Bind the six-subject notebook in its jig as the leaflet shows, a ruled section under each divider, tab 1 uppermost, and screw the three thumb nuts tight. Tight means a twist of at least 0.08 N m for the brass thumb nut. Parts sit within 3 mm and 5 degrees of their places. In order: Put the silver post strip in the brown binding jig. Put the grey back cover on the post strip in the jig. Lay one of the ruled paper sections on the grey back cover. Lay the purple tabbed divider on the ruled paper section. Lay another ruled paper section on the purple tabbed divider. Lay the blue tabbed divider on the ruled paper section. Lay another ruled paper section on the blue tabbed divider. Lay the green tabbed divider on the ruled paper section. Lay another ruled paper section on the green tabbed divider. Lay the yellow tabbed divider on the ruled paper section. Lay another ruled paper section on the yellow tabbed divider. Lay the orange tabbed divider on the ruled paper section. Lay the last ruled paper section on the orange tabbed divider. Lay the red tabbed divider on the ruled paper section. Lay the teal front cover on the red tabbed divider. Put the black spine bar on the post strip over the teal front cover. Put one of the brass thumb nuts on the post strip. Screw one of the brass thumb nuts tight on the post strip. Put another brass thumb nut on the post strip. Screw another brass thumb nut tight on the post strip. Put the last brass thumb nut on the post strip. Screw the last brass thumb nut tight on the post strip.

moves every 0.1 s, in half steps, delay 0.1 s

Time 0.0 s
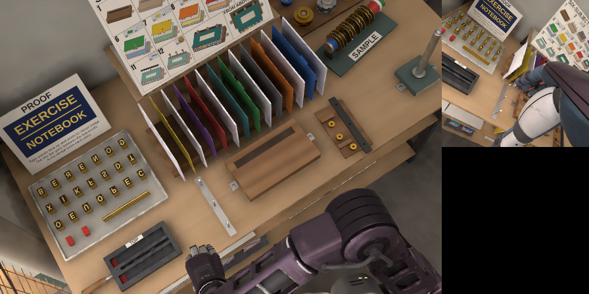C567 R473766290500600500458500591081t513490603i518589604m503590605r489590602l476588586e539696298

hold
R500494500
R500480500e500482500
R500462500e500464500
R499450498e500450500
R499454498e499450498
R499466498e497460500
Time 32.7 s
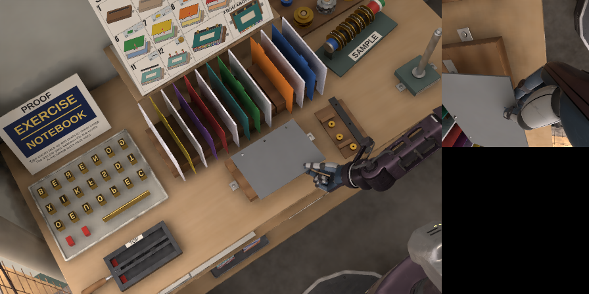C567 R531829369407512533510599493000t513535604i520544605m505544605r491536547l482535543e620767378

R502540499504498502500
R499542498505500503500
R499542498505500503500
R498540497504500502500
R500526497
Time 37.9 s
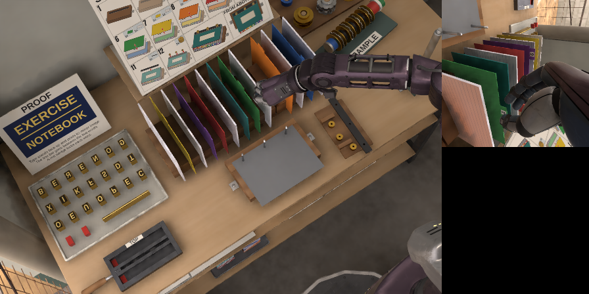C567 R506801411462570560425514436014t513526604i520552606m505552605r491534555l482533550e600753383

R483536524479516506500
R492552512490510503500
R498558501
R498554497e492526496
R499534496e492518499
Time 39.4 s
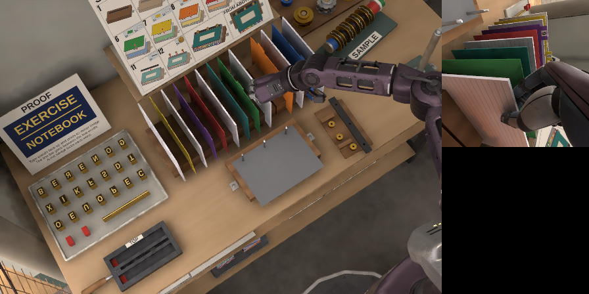C567 R502814418467579552416500446005t513530605i520547606m505548606r491534555l482533550e593762382

Rt500502499i500497499m500499499
Rt501516494i498492497m499494497r500500499l500500499
Rt503529485i496486493m498488492r500500497l501500498
Rt505537477i494481489m498483489
Rt505535478l501500498
Ri496480490r500500498l501500498
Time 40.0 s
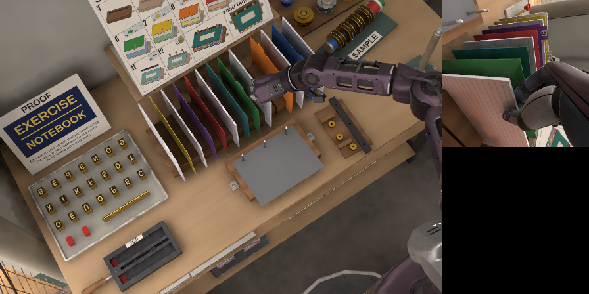C567 R502814418467579552416500446000t513533604i519544605m507544604r492534553l482533548e593762382

Rr500500498
Rr500500498l500500498
hold
Rr500500498l500500498
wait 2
R502496496i494480489r500501498l500501499
R502494496
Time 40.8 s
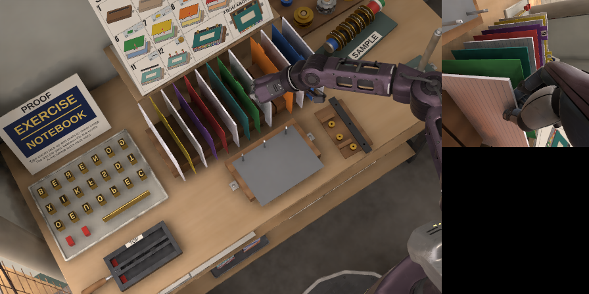C567 R502814417467579552416500446000t513533604i520544606m506544604r492534549l482533544e593762382

R500488497
R500480497
R500456497
R500430497
R499400498e507448505
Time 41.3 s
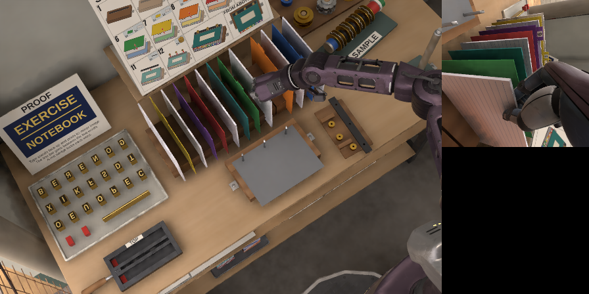C567 R502811417467579552416500446000t513533604i520543606m506544604r492535548l482534544e594761382

R499384496e505442503
R500372497e506436501
R499372496e503438498
R499376496e499442496
R501386492503496500500e501450494
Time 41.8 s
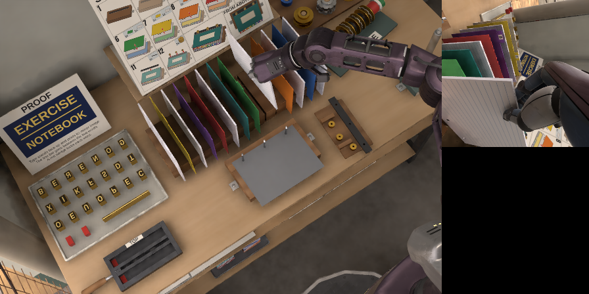C567 R502785417467579552416500446000t512533604i520543605m506544605r492535548l482534544e596747383

R509418483513490497500
R516456469525482496500
R523486461533476494500
R523498459536474494500t507535478r500501499l500501499
R523504459536474494500
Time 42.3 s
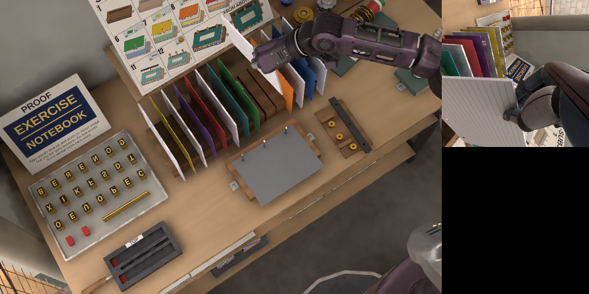C567 R505769413463572558422509439000t512533604i520543605m506544605r492535548l482534544e600739382

R523506459536474494500
R523508459536474494500
R522510460536474494500
R523512459536474494500
R525514460536476494500e536500494
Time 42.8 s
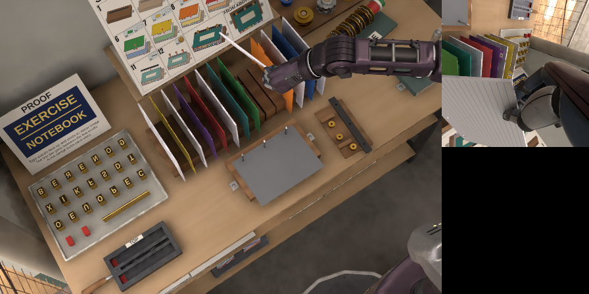C567 R510770405452555568436532430000t513533604i520543605m506544605r492535547l482535543e609740381

R525518460536476494500e533500494
R523520461536474494500
R523524461536474494500
R523526461536474494500
R523528461536474494500
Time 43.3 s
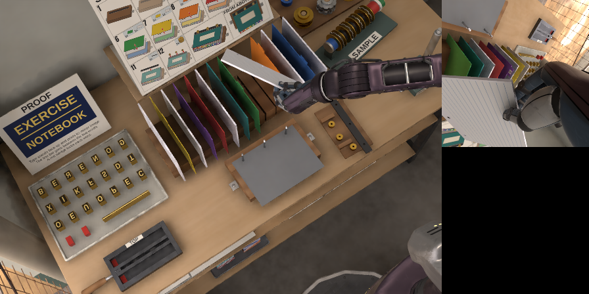C567 R515774396440537571453556431000t513533604i520543605m506544605r492535547l482535543e616741380

R523530461536474494500
R524534463536474494500
R524536463536476494500
R524538463536474494500
R523540461536474494500
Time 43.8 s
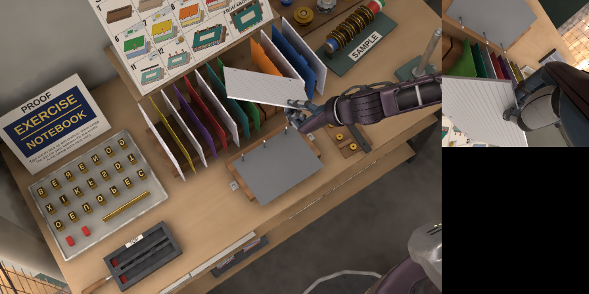C567 R520781388427520566469576443000t513533604i520543605m506544605r492535547l482535543e622745379

R523542461536474494500
R523544464536476494500
R523548464536476494500
R523552464536474494500
R523564464536474494500
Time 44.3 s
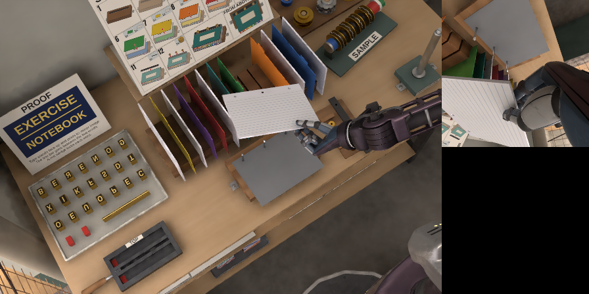C567 R525790379416506553483591463000t513533604i520543605m506544605r492535547l482535543e627751377

R522574467535476495500
R519584472530480496500
R514588476525484496500
R513590477520486497500
R512586480519486498500
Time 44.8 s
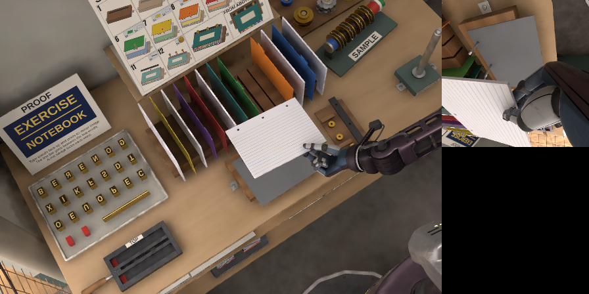C567 R530808372407498538492599485000t513533604i520543605m506544605r492535547l482535543e629761376

R509566485514490499500e493532498
R504546492
R499522498
hold
R499500498
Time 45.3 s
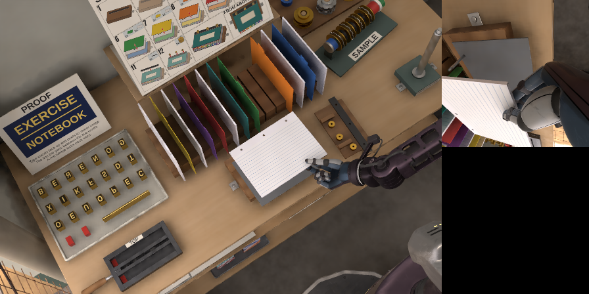C567 R532822369405496531493600494000t513533604i520543605m506544605r492535547l482535543e627768375

hold
hold
hold
hold
R497500500
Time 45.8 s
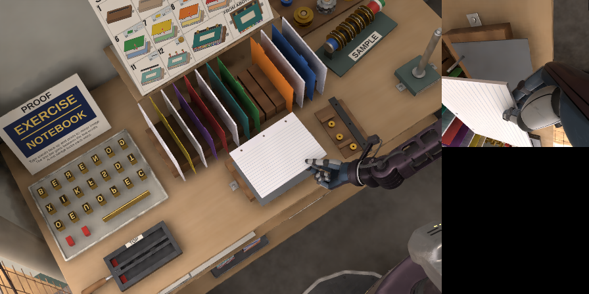C567 R532822369405496531494600494000t513533604i520543605m506544605r492535547l482535543e627769375

hold
hold
Rt508535478i494480489r499501500
hold
hold
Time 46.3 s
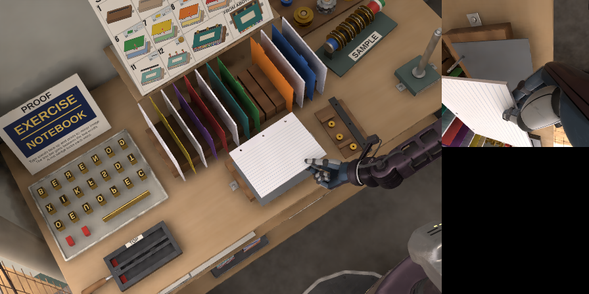C567 R532822369405496531494600494000t513533604i520543605m506544604r491536547l482535543e627769375

R499508498497500500500
R499518498493502498500
R500526497489502496500
R502526499488504497500
R502522499
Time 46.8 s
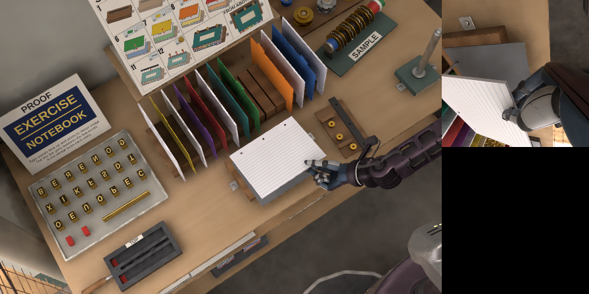C567 R532826369405499532495599489000t514533604i520543606m506544604r491536547l482535543e626769375

R499518498497500500500
R499512498500492500500
R499506498500490500500
R499502498500502500500
R498500497500518497500
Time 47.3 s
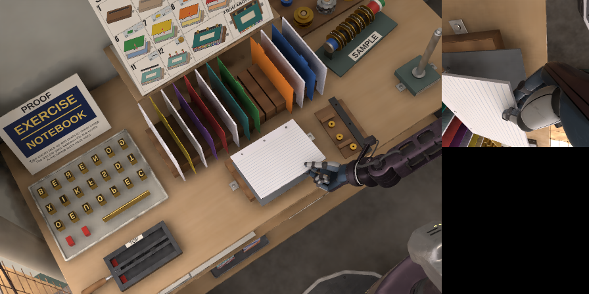C567 R532829370404500530496599486000t513533604i520543605m506544604r491536547l482535543e626771375

R498498497499514496500
R499498498495500494500
R500508500495492494500
R500522500495494497500
R499532498496498498500
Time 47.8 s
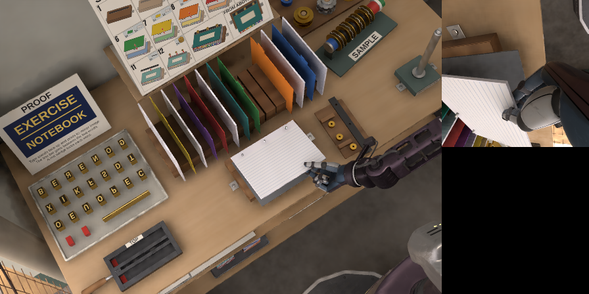C567 R532830370406505534499599484000t514533604i520543606m506544604r491536547l482535543e625770376

R497532500496500498500
R498522497t506535478i494479488m498484491
R499508498499500498500
hold
hold
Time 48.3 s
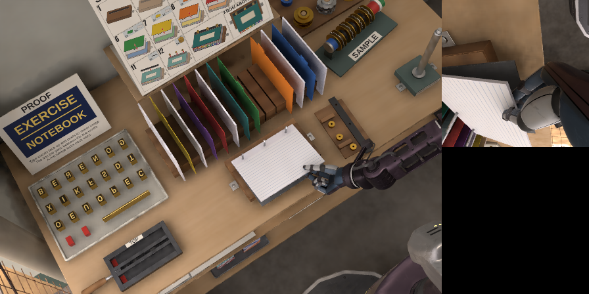C567 R531836370406507533500598482000t513533604i520543605m505544605r491536547l482535543e623773376

hold
Rt503520491i497489495m499492495
Rt500501500i500499500m500499500
R499494498t500498500i500502500m500502500
R499492498t500497500i500505500m500504500
R500492497t500495499i499509499m500508499r500500501l500500501
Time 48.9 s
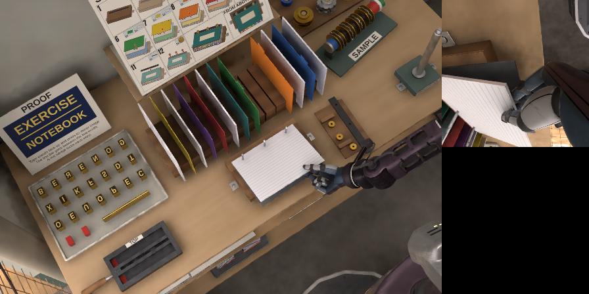C567 R531835370406507533501598482001t513530605i521544606m506545605r491536547l482535543e623773376

R502494493t500494499i500510499m500507500r500500503l501498502
R512500486t500497500i499505500r500499504l500498504
R520504477r500498506l500499503
R525502470i500499500l500500502
R524492469t500501500i500499500l500501503
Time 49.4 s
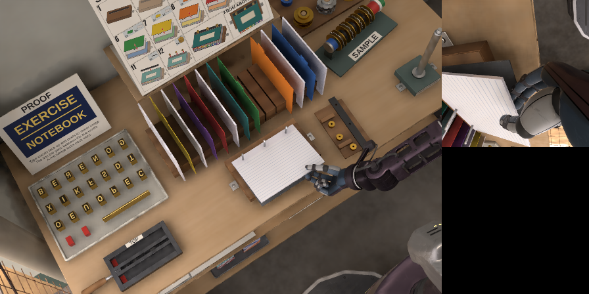C567 R533835368406507533501598482015t513525604i520553605m506553605r491535551l482533546e625773375

R517476479m500499500r500500502
R506462488i500499500l501500501
R486454498491506502500l501500501
R468456508481516502500
R451460516472522504500l500500501
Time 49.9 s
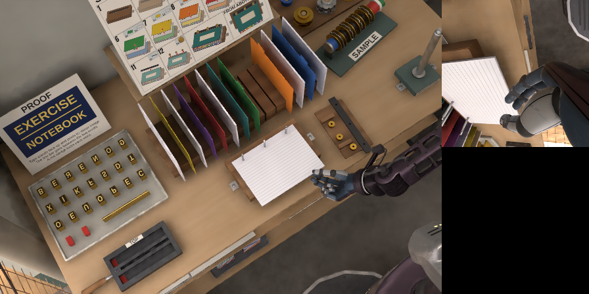C567 R536829364406507534500598480014t513526604i520552605m506552605r491534555l482534549e628770374

R444462519468526505500l500499501
R441466519467526506500
R441468519467528506500
R441470519467526506500
R441472519467526506500
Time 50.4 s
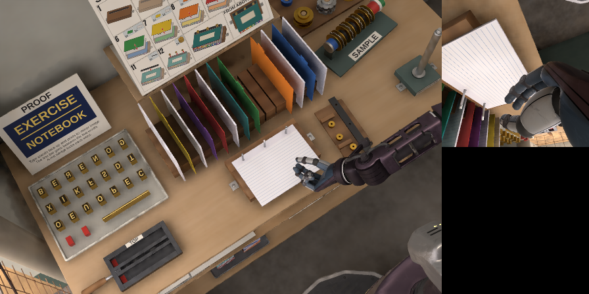C567 R524821369414514549490590458013t513526604i520552605m506552605r491534555l482533550e619768378

R441472519467526506500
R441472519467528506500
R442472520467528506500
R444472519467526506500
R442472520467526506500
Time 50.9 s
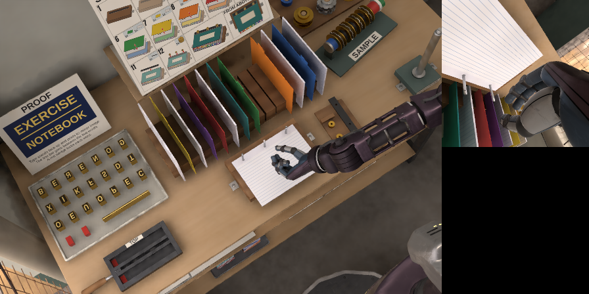C567 R511815374426525562474575439013t513526604i520552605m506552605r491534555l482533550e607766381

R441472519467526503500e451482506
R442472520468528505500e450480504
R442472520467526506500e453484502
R442472520467526506500
R442470520467526506500
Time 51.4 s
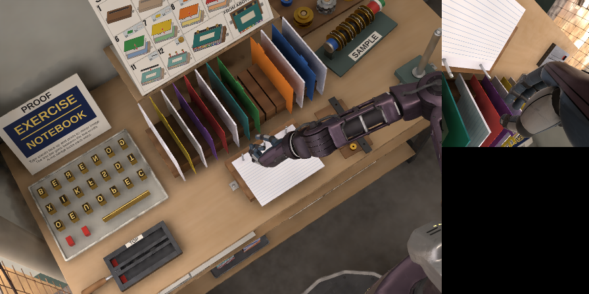C567 R498809380438540568457555429013t513526604i520552605m506552605r491534555l482533550e596762382

R444472519468528505500
R442472520467528506500
R442472520467526506500
R442472520467526506500
R442478520468526505500
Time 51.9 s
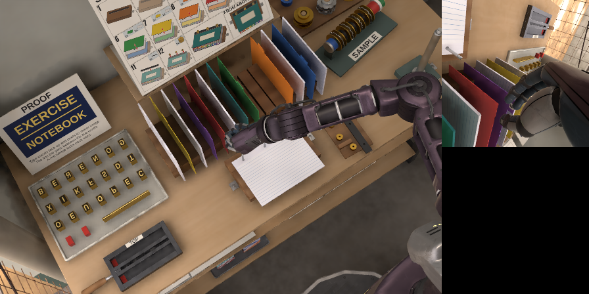C567 R486804385450555567441535427013t513526604i520552605m506552605r491534555l482533550e584761381

R443484522468528505500
R443490522467528506500
R445496521468526508500
R445506521469526506500
R449518520471524505500
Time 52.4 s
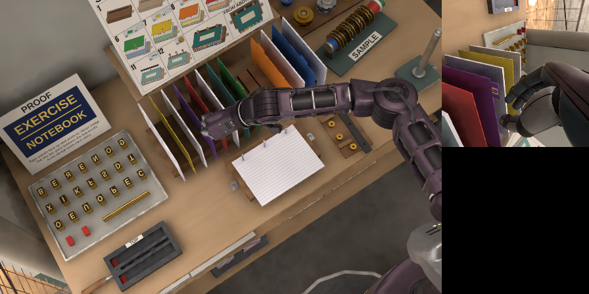C567 R472801390462572558423511437013t513526604i520552605m506552605r491534555l482533550e571761378

R464536513480516503500
R481552505490508503500
R494558499
R499554498
R500534497
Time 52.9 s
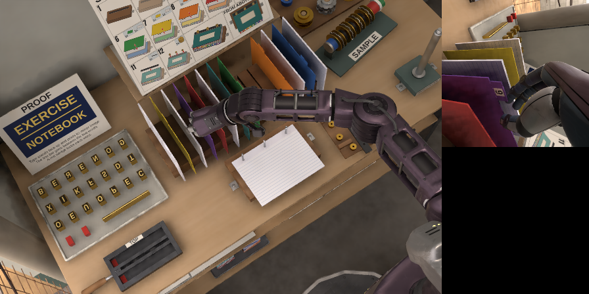C567 R465810393467579551416500446013t513526604i520552605m506552605r491534555l482533550e562767373

hold
hold
hold
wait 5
Rt500504500i500495500m500495500
hold
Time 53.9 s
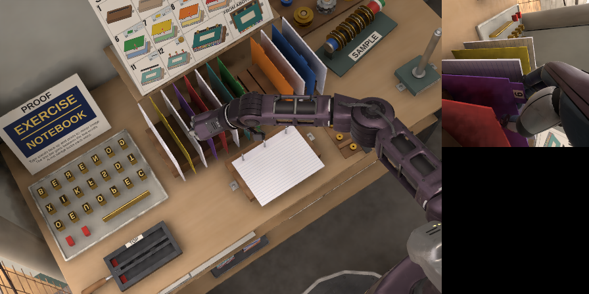C567 R465814394466579551416500446013t513526604i520552605m506552605r491534555l482533550e562770372

Ri500495500m500495500
Rt500504500i500494500m500495500
Ri500495500m500495500
Rt499504500i500495500m500495500
Rt499504500
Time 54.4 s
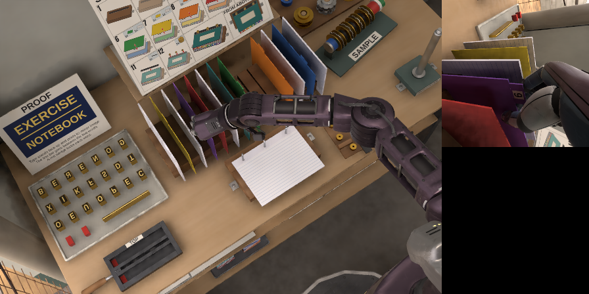C567 R465814394466579551416500446001t513531604i520545606m506545605r491534555l482533550e562770372

Rt501513495i498493497m499494497r500500499l501500499
Rt504526486i496487493m498488492r500500497l501500498
R500500497t506535477i494482490m498483488
Rl501500498
Ri495481490m498483489r500500498l501500498
